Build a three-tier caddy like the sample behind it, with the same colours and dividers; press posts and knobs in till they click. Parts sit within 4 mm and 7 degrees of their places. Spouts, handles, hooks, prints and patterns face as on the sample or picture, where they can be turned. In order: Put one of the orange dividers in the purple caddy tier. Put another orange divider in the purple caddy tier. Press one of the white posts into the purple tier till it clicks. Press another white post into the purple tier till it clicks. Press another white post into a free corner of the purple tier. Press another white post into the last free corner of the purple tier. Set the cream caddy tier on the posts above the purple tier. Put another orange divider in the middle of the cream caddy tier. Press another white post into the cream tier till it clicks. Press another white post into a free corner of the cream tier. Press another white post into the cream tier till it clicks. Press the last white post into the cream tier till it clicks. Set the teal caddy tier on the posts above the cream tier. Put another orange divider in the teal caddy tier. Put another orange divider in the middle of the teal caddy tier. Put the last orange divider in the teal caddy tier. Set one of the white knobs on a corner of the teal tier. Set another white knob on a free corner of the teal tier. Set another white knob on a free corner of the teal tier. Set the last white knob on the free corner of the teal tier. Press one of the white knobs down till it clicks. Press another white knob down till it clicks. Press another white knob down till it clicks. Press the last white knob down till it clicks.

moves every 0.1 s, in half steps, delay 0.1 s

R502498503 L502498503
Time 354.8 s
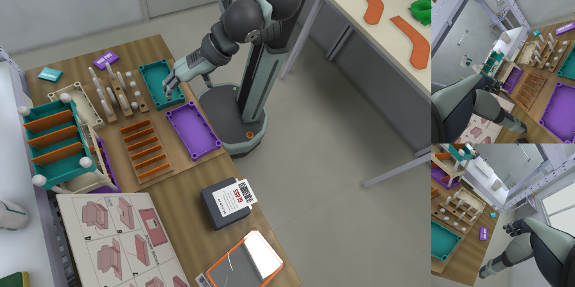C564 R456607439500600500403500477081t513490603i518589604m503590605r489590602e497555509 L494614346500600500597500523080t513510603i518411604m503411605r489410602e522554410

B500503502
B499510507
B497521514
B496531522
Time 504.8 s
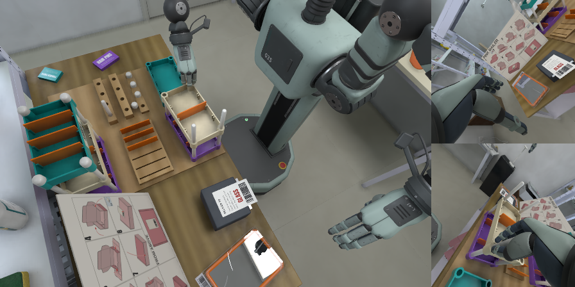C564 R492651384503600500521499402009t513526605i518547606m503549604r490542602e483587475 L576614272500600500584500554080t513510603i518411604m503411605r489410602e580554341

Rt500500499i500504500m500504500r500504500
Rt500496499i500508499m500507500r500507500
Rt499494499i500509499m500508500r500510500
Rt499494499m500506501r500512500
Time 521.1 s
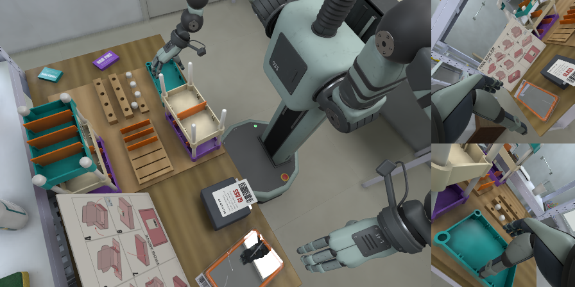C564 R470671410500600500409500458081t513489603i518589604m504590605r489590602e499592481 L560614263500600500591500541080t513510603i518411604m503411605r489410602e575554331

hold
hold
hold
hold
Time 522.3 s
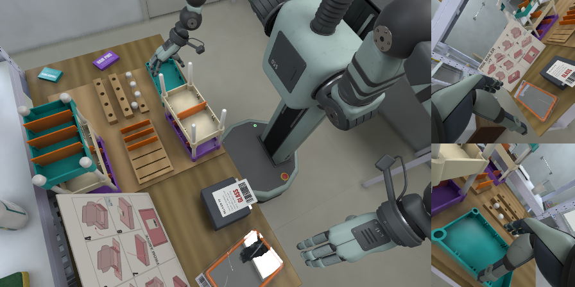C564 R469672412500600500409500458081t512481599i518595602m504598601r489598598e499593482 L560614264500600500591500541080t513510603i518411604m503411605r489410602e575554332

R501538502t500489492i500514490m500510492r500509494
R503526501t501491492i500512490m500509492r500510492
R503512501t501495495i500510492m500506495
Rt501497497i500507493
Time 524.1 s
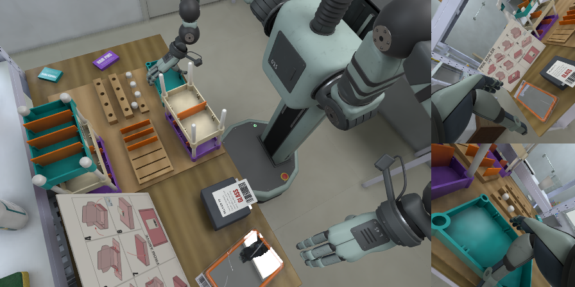C564 R468686412500600500409500458081t513468589i518610590m503611591r489611588e495600480 L560614264500600500591500541080t513510603i518411604m503411605r489410602e575554332

hold
Rt500503503i500496503m500496503r500497503
Rt500507506i500492506m500492506r500493506
Rt499510508i500489508m500490508r500490508
Rt500510507i500488508m500489508r500489508
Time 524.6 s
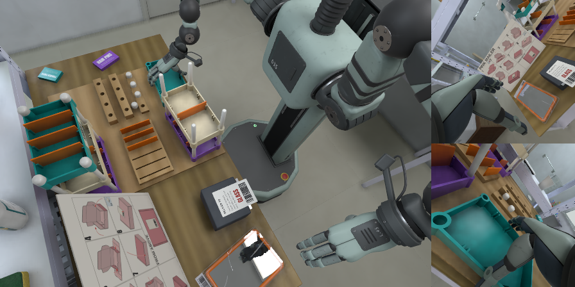C564 R468686412500600500409500458081t513475595i518602596m504603598r489603594e495600480 L560614264500600500591500541080t513510603i518411604m503411605r489410602e575554332

Ri500489507m500489507r500489507
Rt500497498i500499500m500493504r500494504
Rt500504501i500496501m500499499r500498501
Rt500516506i500491502m500498498r500497501
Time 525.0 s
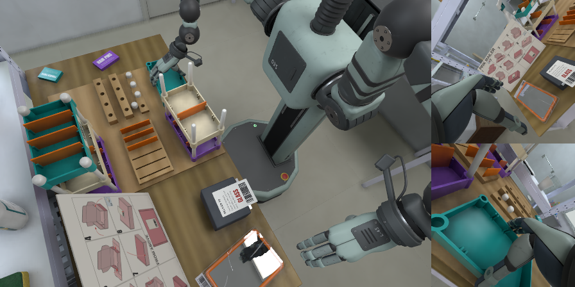C564 R468685412500600500409499458081t513474595i518599598m504597601r489598599e495600480 L560614264500600500591500541080t513510603i518411604m503411605r489410602e575554332

Rt500525510i499487505m500496499
Ri499487505m500494501r501495502
Rt499526508i500482507m500489504
Rt499527508m500488504
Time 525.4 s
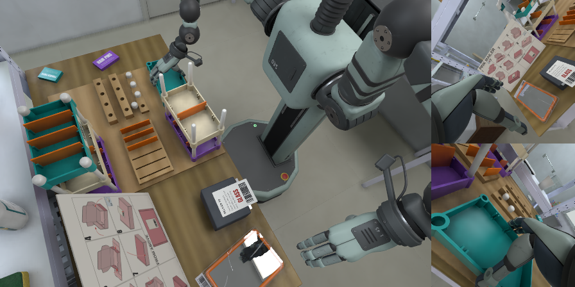C564 R468685412500600500409500458081t513478598i517598599m503597600r489598598e495600480 L560614264500600500591500541080t513510603i518411604m503411605r489410602e575554332

Ri500482506m500489503
hold
hold
hold
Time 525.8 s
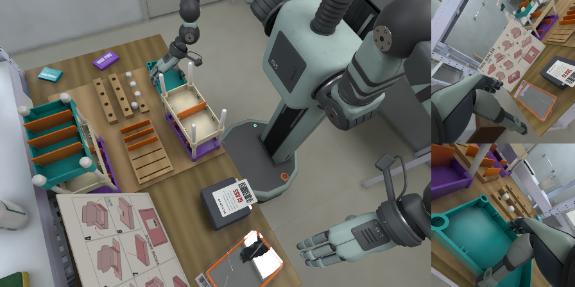C564 R468685412500600500409500458081t513479598i518598599m503597601r489597598e495600480 L560614264500600500591500541080t513510603i518411604m503411605r489410602e575554331

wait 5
R501500502
R501496502
R501484502
R501468502
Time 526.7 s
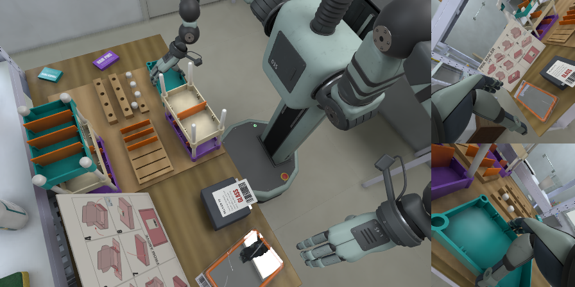C564 R468684412500600500409500458081t513479598i518597599m503597601r490597598e495599480 L560614264500600500591500541080t513510603i518411604m503411605r489410602e575554332

R502442499
R502416499t498528508r500496501e525464511
R502396499e533458514
R500388500e537456513
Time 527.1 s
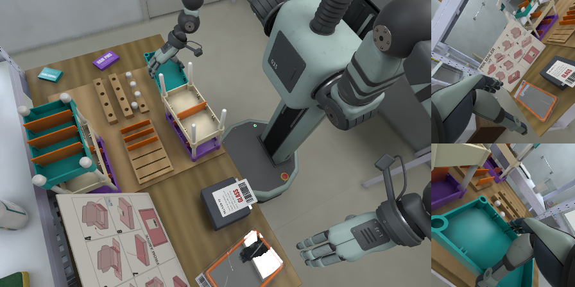C564 R468668412500600500409500458081t512479598i518597599m503597601r489598598e500592483 L560614264500600500591500541080t513510603i518411604m503411605r489410602e575553332

R500386500
R500386500r500497501
R502386499
R501386497
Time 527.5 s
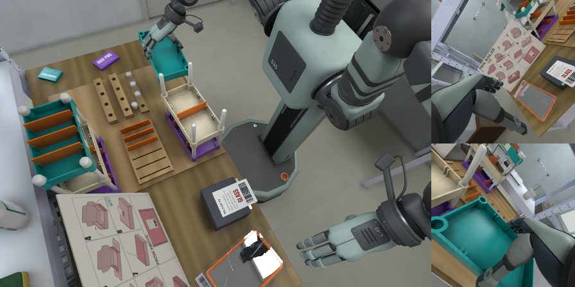C564 R468645412500600500409500458081t512479598i518597599m503597601r489598598e509583485 L560614264500600500591500541080t513510603i518411604m503411605r489410602e575554332

R503386494
R507388484
R516396468e521450463
R526410449500498500500t500528508m501490503
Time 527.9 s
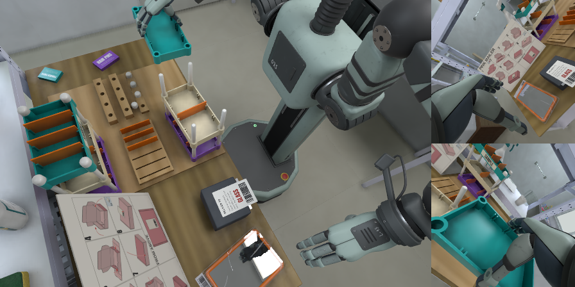C564 R470622409500600500409500458081t512479598i518597599m503597601r489598598e515573481 L560614264500600500591500541080t513510603i518411604m503411605r489410602e575554332

R537434427500494500500
R544458411501492502500
R549484404501494502500
R549502404500494500500
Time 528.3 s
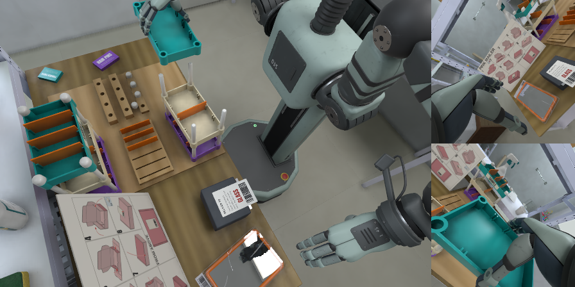C564 R478612391500600500411500454081t512479598i518597599m504597602r489598598e518563466 L560614264500600500591500541080t513510603i518411604m503411605r489410602e575553331

R549514404499494498500
R549518404500494500500
R548520406500494500500e498488411
R548518409498494501500e499494416
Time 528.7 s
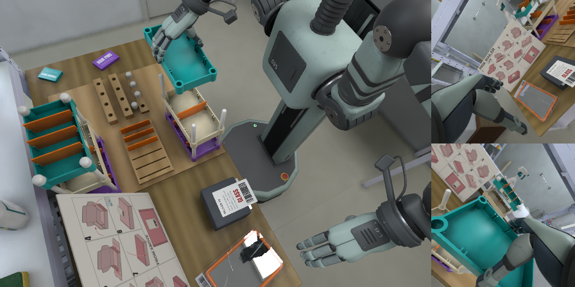C564 R489616370500600501413501450081t512479598i518597599m504597602r489598598e519558448 L560614264500600500591500541080t513510603i518411604m503411605r489410602e575553332

R538520428498496501500t501528508m500490502
R527522450498496501500
R516524475
R507524492
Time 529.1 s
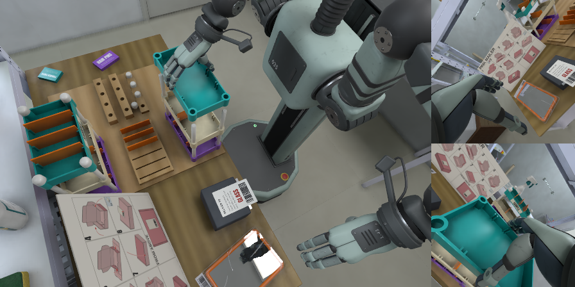C564 R495621357500600500415500448081t513479598i518597599m504597602r489598598e519558437 L560614263500600500591500541080t513510603i518411604m503411605r489410602e575553332

R501514502
R500504504
hold
R502498503
hold
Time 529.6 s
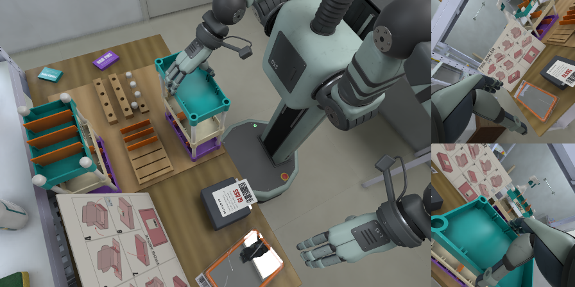C564 R495624357500600500415500448081t513479598i518597599m503597602r489598598e518558436 L560614264500600500591500541080t513510603i518411604m503411605r489410602e575553332

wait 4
R500498504
R501498506
hold
hold
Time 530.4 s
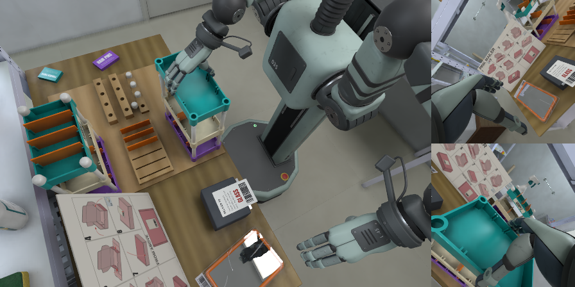C564 R495624358500600500415500448081t513479598i518597599m503597602r489598598e518558436 L560614264500600500591500541080t513510603i518411604m503411605r489410602e575553331

hold
R499502503495500496500
R499506503492500493500
R498512505
R500516504497498499500t499529508i499483506m501491502
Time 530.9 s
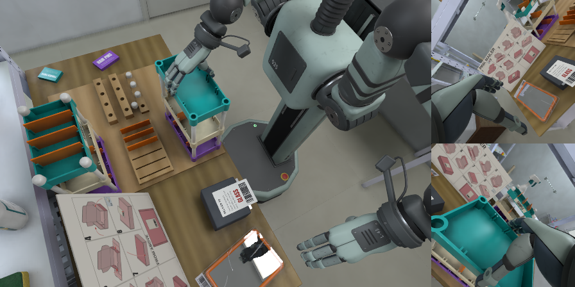C564 R494625358503600496415501448081t513479598i518597599m503597602r489598598e516560438 L560614264500600500591500541080t513510603i518411604m503411605r489410602e575553331

R502518503
R504516503
R502516503
R502518503
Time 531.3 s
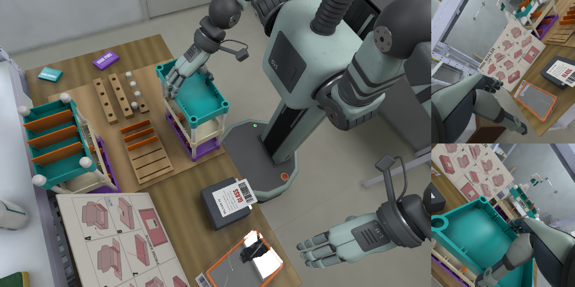C564 R495629358503600496415500447081t513479598i518598599m504597602r489598598e514561438 L560614263500600500591500541080t513510603i518411604m503411605r489410602e575553331

R502512503
hold
hold
hold
hold
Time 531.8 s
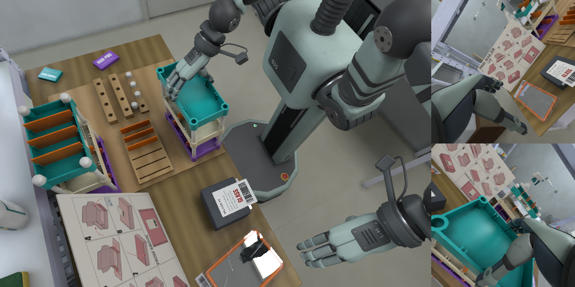C564 R495631358503600496415500447081t513480598i518599599m504598601r490598598e514561437 L560614264500600500591500541080t513510603i518411604m503411605r489410602e575553331

hold
Rt498528507r501496502
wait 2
Rt498513505i499491504m500495501r500497501
R499500503t500499500i500499500m500499500r499500500
Ri500500499m500501500r500500499
Rt498500500i500500499m500501500r500501499
R502500503t501500499i500501499m500501499r500501499
Rt503499499m500501499r500502499
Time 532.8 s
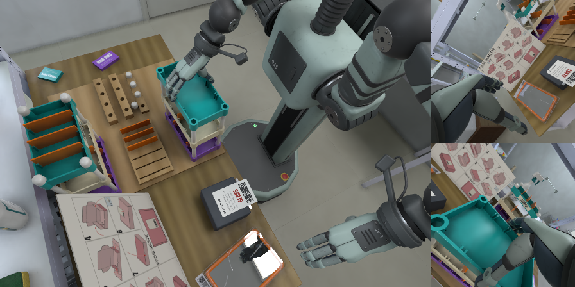C564 R495631358503600496415500447081t514478598i518600597m504600601r489599597e514561437 L560614264500600500591500541080t513510603i518411604m503411605r489410602e575553332

Rt499496496i500505497m500505496r500505496
Rt495494493i500507494m500508493r500507494
Rt497494494i500506496m500506495r500506496
Rt499498498i500502498m500503497r500503498
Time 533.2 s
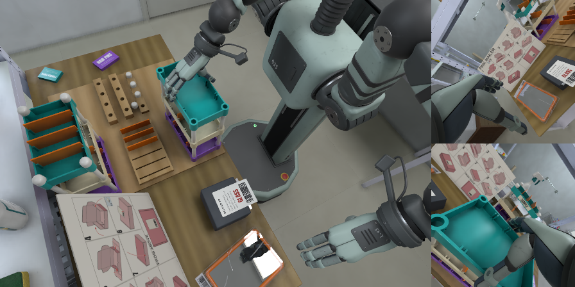C564 R495631358503600496415500447081t512472592i518606593m504605596r489605592e514561437 L560614264500600500591500541080t513510603i518411604m503411605r489410602e575553331

R501492502t501501502
R501480502t501502502i500498501
R498458501
R493436499
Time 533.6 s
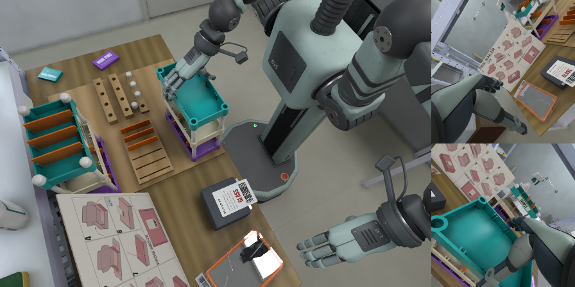C564 R494627358503600496415500447081t513472593i518606593m504607594r489607591e515560438 L560614264500600500591500541080t513510603i518411604m503411605r489410602e575553331

R486436496t500503502i500497502m500496503r500496503
R479456496500496500500t500506505i500494505m500493506r500493505
R478480494500486500500t500509506i500491506m500490507r500490507
R481492495500476500500t500510506i500489507m500489507r500489507
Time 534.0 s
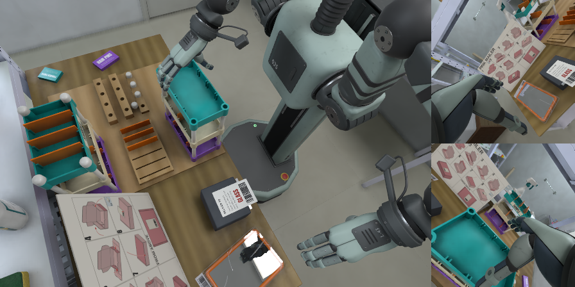C564 R491617356503600496418500443081t513478597i518601597m504601599r489600596e517559439 L560614263500600500591500541080t513510603i518411604m503411605r489410602e575553331

R482498496498468501500i500489507m500488506r500488506
R481502495499464503500t500505503i500489506m500488504r500488504
R477504492499462503500t500504503i500489504m500488502r500488502e466524512
R474508490500462500500t500506503i500489502m500489501r500490501e463528507
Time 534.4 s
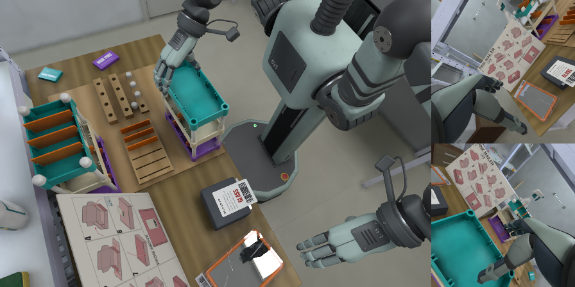C564 R487617355503600497432500427081t513485601i518589604m504588605r489588602e511562443 L560614264500600500591500541080t513510603i518411604m503411605r489410602e575553332

R468512488500462500500t500507503i500490501m500489500r500490500
R465514487499462503500t500509502i500490500m500489500r500490500
R465514487499460503500t500510502i500490500m500489500r500489500
R466512489498462501500t500510501i500490500m500489500r500489500
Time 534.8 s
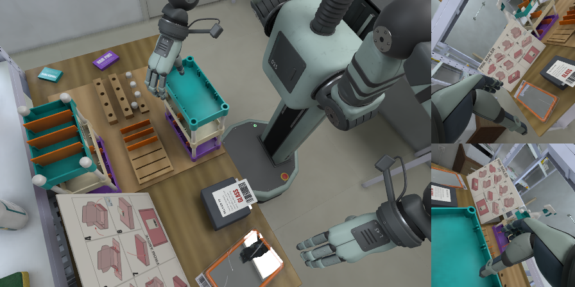C564 R480620352502600498455499411068t513494604i518576606m504574605r489575602e505568443 L560614264500600500591500541080t513510603i518411604m503411605r489410602e575554332

R466514489498462501500t500510500i500490500m500489500r500489500
R466514489499462503500t500510500i500490500m500488500r500489500
R468514488501462502500t500509500i500489500m500494500
R469516490501462502500t500509500i500494500m500495500r500495500
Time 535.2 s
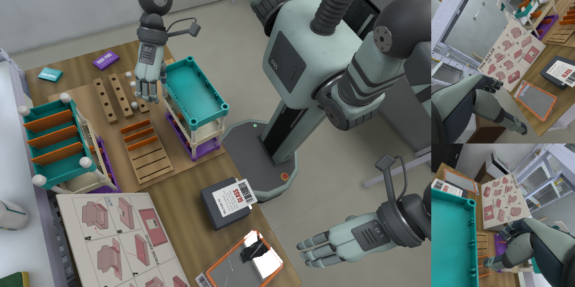C564 R472623349502600499481499402043t513506605i518563606m504560606r489561602e500572439 L560614264500600500591500541080t513510603i518411604m503411605r489410602e575554332

R471518489499460503500t500509500i500494500m500496500r500496500
R472518491498462501500t500510500
R475518491500462500500t500510500
R477520492501462502500t500507499i500495499m500497499
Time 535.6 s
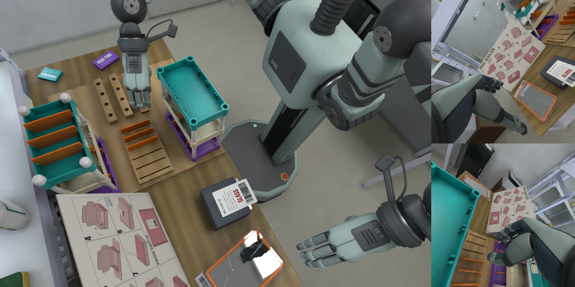C564 R465628346502600500513499401025t513518605i518556606m504556606r490556602e497578431 L560614264500600500591500541080t513510603i518411604m503411605r489410602e575554332

R480522493499462503500t500502500i500500499m499500500
R480522493499462503500t500502500i500500499
R478528494501468502500i500502500m500501500
R477538492501476502500
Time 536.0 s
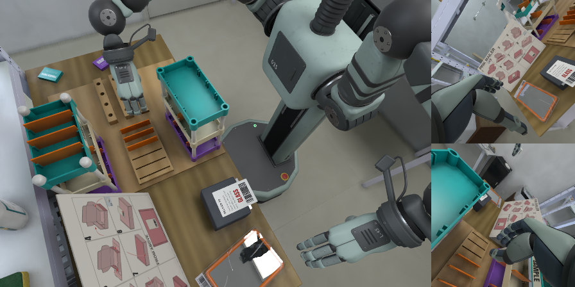C564 R461632344500600500537500407021t513521605i518555605m503555605r490556602e495584422 L560614264500600500591500541080t513510603i518411604m503411605r489410602e575553332

R475560491500484500500
R475586491
R481604495
R491610500
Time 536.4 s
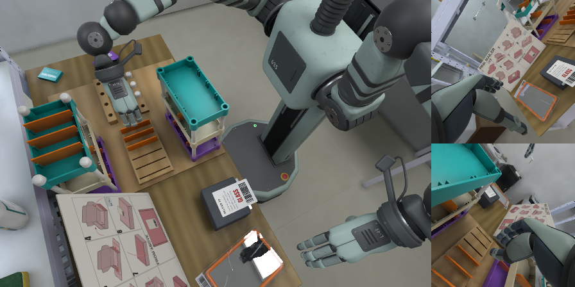C564 R455647341500600500546500411021t513522605i518556605m504555605r490556602e491595415 L560614263500600500591500541080t513510603i518411604m503411605r489410602e576553332

R500608504
R502602503
R504582503
R501554502
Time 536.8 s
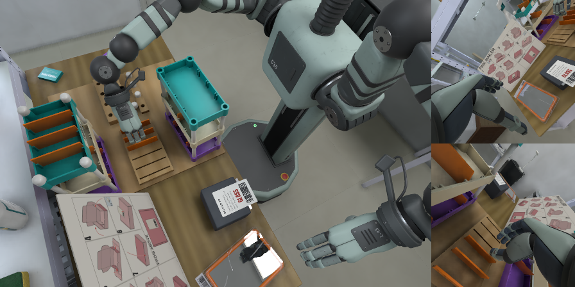C564 R454669341500600500545500411020t513522605i518556605m504555605r490556602e488605415 L560614264500600500591500541080t513510603i518411604m503411605r489410602e576553332

R502528503
hold
R502500503
hold
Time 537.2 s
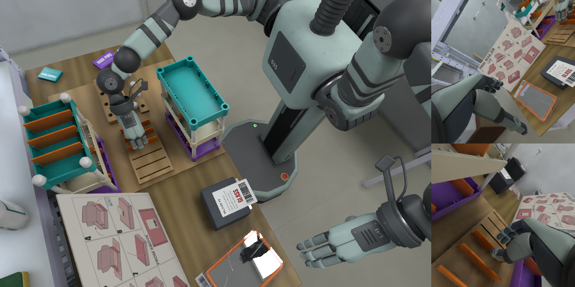C564 R455675341500600500545500411020t513522605i518556605m504555605r490556602e487607415 L560614264500600500591500541080t513510603i518411604m503411605r489410602e576553332

Rt500502499r500498500
Rt500508498i500497499m500498499
Rt500502500i500499500m500499500
Rt500503499i500499500
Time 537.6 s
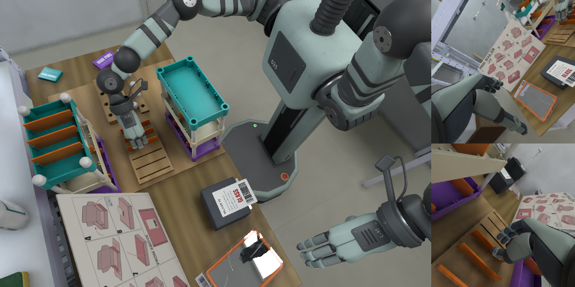C564 R454675341500600500545500411014t513527604i518554605m504554605r490554602e487607415 L560614264500600500591500541080t513510603i518411604m503411605r489410602e576553332

Rt501511497i499494499m500497499
Rt500499500i500500501m500499500
Rt500502500i500499500m500499500
Rt499493502i500503501m500501501
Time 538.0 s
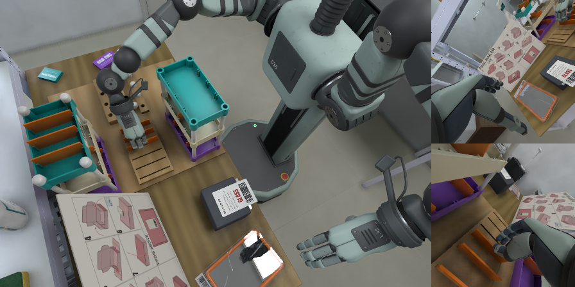C564 R454675341500600500545500411011t513530603i518552605m504553605r490554602e487607415 L560614264500600500591500541080t513510603i518411604m503411605r489410602e576553332

Ri500501500
hold
hold
R503510501
R504524500t500502500i500498500m500498500r500498500
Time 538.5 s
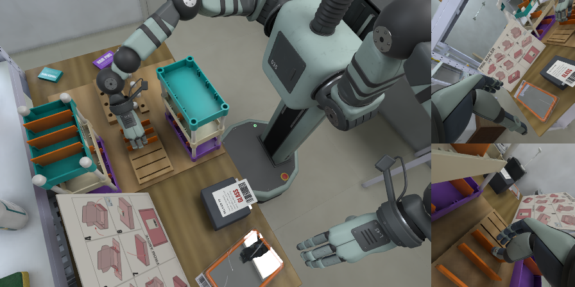C564 R454675341500600500545500411015t512525604i518553605m504554605r490554602e487608414 L560614264500600500591500541080t513510603i518411604m503411605r489410602e576553332

R504530500i500499500m500499500r500496500
R503526501t501506498i500497499m500498499
R502516503t500502500i500498500m500498500
R502506503t500503500m500499500
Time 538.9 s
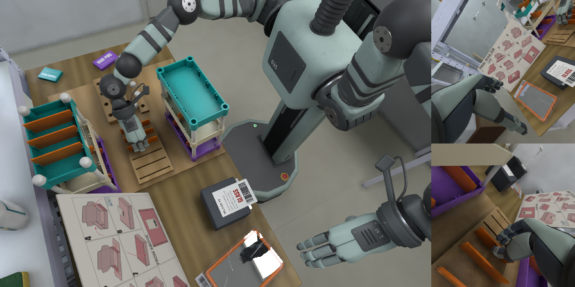C564 R455681341500600500545500411009t513529604i518551605m504552605r490551602e487611414 L560614263500600500591500541080t513510603i518411604m503411605r489410602e576553332

Rt500505499i500497500m500499500
Rt500499500i500499500m500499500r500498500
Rt500501500i500497500m500496500r500495500
Rt500501501i500496500m500495500r500495500
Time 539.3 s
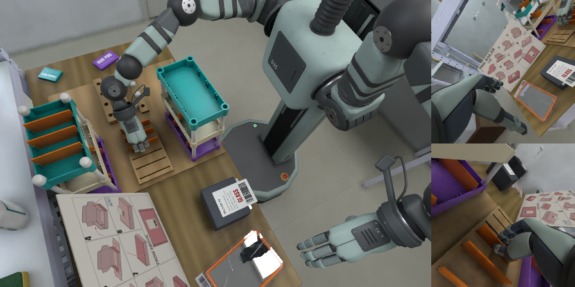C564 R455681341500600500545500411006t513531604i518549605m504551605r490549602e487611414 L560614264500600500591500541080t513510603i518411604m503411605r489410602e576553332

Rm500495500r500494500
Rt500503500i500495500m500495500
Rt500499500i500495500m500495500r500499499
Rt500504498i500499499m500500499r500498499
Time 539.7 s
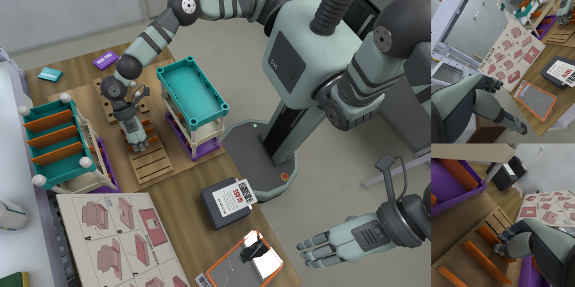C564 R455681341500600500545500411001t513531605i518545606m504545605r489544603e487611414 L560614264500600500591500541080t513510603i518411604m503411605r489410602e576553332

Rt501508497i500498498
R501496502t501510497r500499500
R501486502m500499500
R502470503t500507498i499497499r501497499
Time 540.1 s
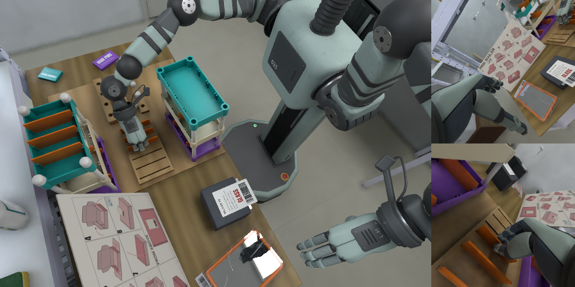C564 R455681341500600500545500411000t513533604i518545605m504546605r489545603e487610413 L560614264500600500591500541080t513510603i518411604m503411605r489410602e576553332

R502444503
R502422503m500498499
R501402502i500495498
R501392502
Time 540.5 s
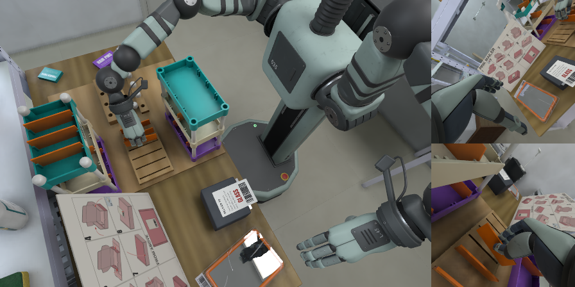C564 R455665341500600500545500411000t513533604i517546605m504545605r490543602e488602415 L560614264500600500591500541080t513510603i518411604m503411605r489410602e576553332

R501388502
R501388502
R502390503
R504390503e523476476
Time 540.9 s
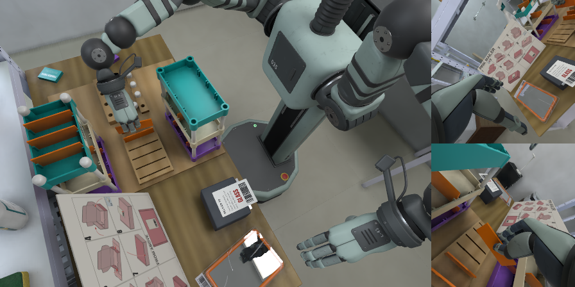C564 R455645341500600500545500411000t513533604i518546605m504545605r490543602e492593415 L560614264500600500591500541080t513510603i518411604m503411605r489410602e576553332

R512392505e525476475
R526394506
R547406510500496500500
R569422516499492498500
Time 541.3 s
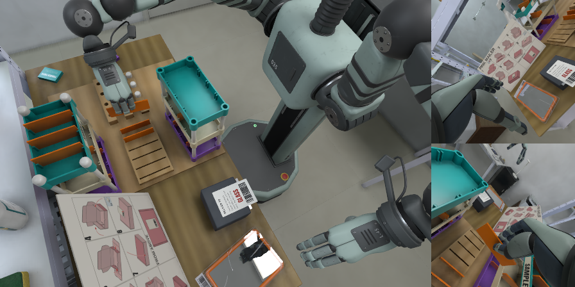C564 R458623341500600500546500411000t513533604i518546605m504545605r490543602e498584413 L560614263500600500591500541080t513510603i518411604m503411605r489410602e576553332

R590446521499488498500
R601468521499486498500
R608488520499486498500
R608498520498486497500
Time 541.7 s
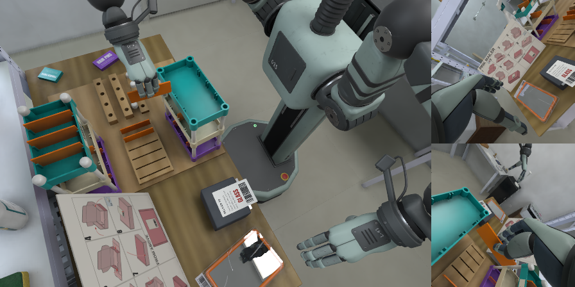C564 R477613345501600500553499415000t513533604i518546605m504545605r490543602e502573427 L560614264500600500591500541080t513510603i518411604m503411605r489410602e575553332

R599502518498488497500
R587502516499490498500
R565506514499492498500
R544512510
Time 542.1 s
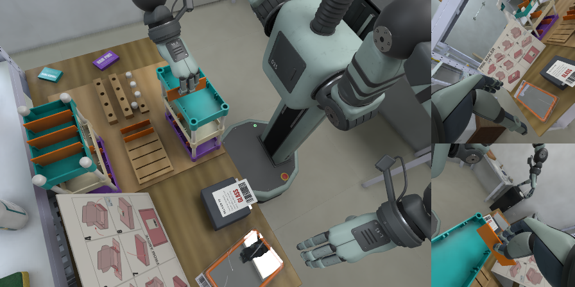C564 R497613348502600499560498420000t513533604i518546605m504545605r490543602e503570436 L560614264500600500591500541080t513510603i518411604m503411605r489410602e575553332

R524520505
R509522504
R502516503
hold
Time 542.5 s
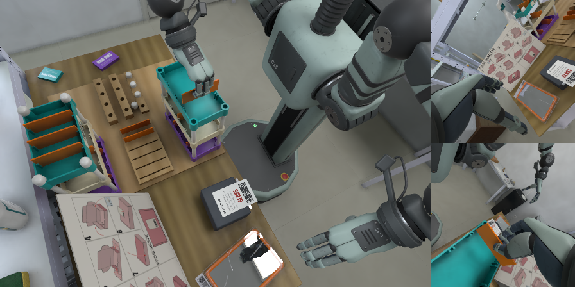C564 R501617348503600499561498421000t513533604i518546605m504545605r490543602e502571437 L560614264500600500591500541080t513510603i518411604m503411605r489410602e575554332

R502500503500498500500
hold
Rt500505499m500498499
hold
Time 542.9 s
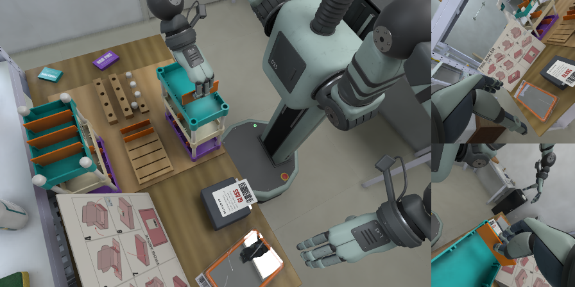C564 R501618349503600499561498421000t513533604i518545605m504545605r490543602e502571437 L560614264500600500591500541080t513510603i518411604m503411605r489410602e575553332

hold
R501502502500498500500
R502508503498496501500
R502510503497496502500e491510500
